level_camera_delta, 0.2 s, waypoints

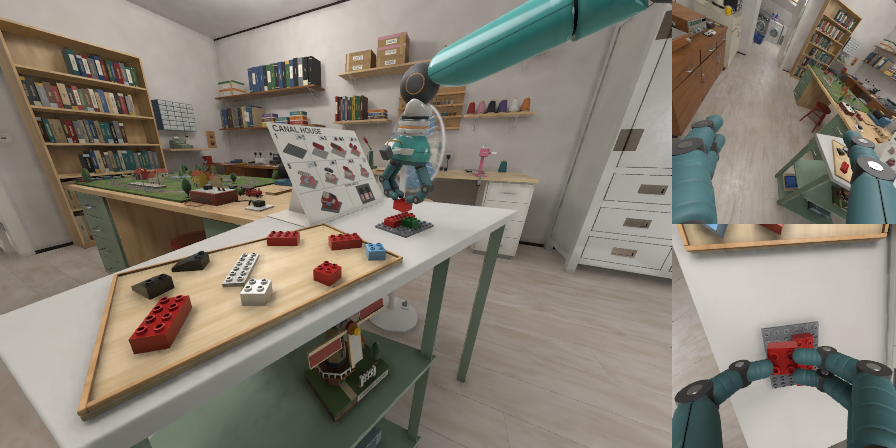R 159 121 520, 0 99 13, -59 -10 80, 18, tips 0 -19 130, 12 16 130, -12 16 130. L -332 -176 -351, -66 37 65, 54 -37 76, 126, tips 0 75 145, 12 -74 147, -12 -74 147. Base. Head -45 19. Camera 204, 0 32 95, 100 0 0

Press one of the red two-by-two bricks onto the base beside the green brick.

R509524511485494498485t500510494i500491496m500492496 L500500500 B500500500
